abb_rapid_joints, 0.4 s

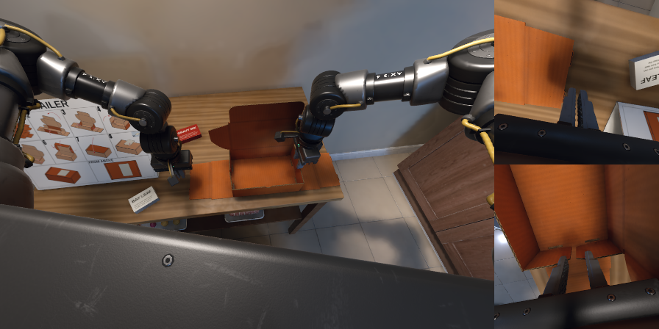R joints 91 13 -118 98 -62 -5 67, 490 -114 877, 3 0 -100, 96 29 3, 28. L joints 90 37 -126 122 -61 -20 4, 391 282 854, 3 4 -100, -24 97 3, 6. Torso joints 792. Base. Head 8 60. Camera 111 10 1471, 49 7 -87, 14 -99 0
T_ROB_R: MoveAbsJ [90.9,13.0,-117.6,98.3,-62.4,-4.6,67.3], vmax, fine, tool0;
T_ROB_R: g_MoveTo 27.8;
T_ROB_L: MoveAbsJ [90.1,37.5,-126.1,122.3,-60.7,-20.1,4.3], vmax, fine, tool0;
T_ROB_L: g_MoveTo 5.7;
Set_torso [792.4];
Set_base [0.0,0.0,0.0];
Set_head [8.3,60.3];

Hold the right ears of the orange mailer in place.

T_ROB_R: MoveAbsJ [89.1,12.6,-118.5,95.5,-61.5,-3.5,65.2], vmax, fine, tool0;
T_ROB_R: g_MoveTo 30.7;
T_ROB_L: MoveAbsJ [89.9,37.1,-125.9,121.3,-60.5,-19.5,3.9], vmax, fine, tool0;
T_ROB_L: g_MoveTo 7.9;
Set_torso [791.0];
Set_head [8.2,60.2];
